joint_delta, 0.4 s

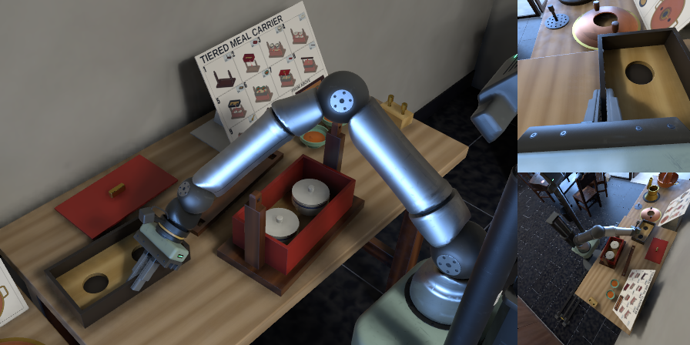R joints -7 46 38 98 48 21 78, 494 475 822, 2 77 -64, 100 -2 0, 8. Torso joints 384. Base. Camera -246 845 1849, 53 -52 -67, -69 -72 1

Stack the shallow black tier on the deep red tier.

R498451475493485558537493 B500500500
